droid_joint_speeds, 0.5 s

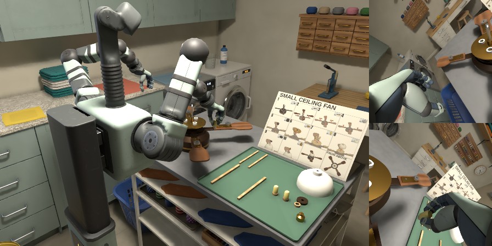R joints 149 -2 41 111 47 -9 27, 501 -65 190, 0 -1 -100, 96 -28 0, 11, tips 12 28 104, 20 52 105, 6 51 105, -8 36 47. L joints 170 62 44 123 79 -9 -28, 426 332 282, 0 0 -100, -99 -17 0, 48, tips 13 -9 104, 17 -70 106, 4 -70 105, -10 -71 103. Torso joints 726. Base. Camera -389 -785 712, 63 65 -42, 71 -70 -1

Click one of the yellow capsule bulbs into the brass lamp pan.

[-0.09, -0.41, 0.23, -0.63, -0.03, -0.28, -0.27, 1.00, 0.002, 0.001, -0.002, 0.000, 0.000, 0.000, 0.000, 0.000, 0.000, 0.000, 0.000, 0.000, 0.00, -0.01, 0.00, 0.00, 0.00, 0.00, 0.00, 0.40, 0.000, 0.000, 0.000, 0.000, 0.000, 0.000, 0.000, 0.000, 0.000, 0.000, 0.000, 0.000, -0.001, 0.000, 0.000, 0.000]
